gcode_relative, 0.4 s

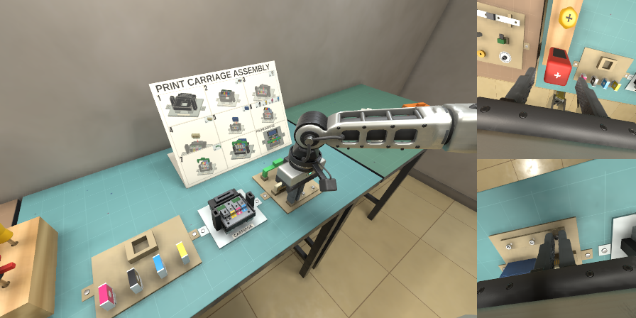R 403 -269 30, 0 -1 -100, -26 96 -1, 8. L 355 315 248, 0 0 -100, 26 -97 0, 64. Base. Camera 121 -26 453, 73 -23 -65, -30 -95 0

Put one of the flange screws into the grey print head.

T1 G91 G1 X2.5 Y14.8 Z33.2 A0.0 B0.0 C0.0 S7.9
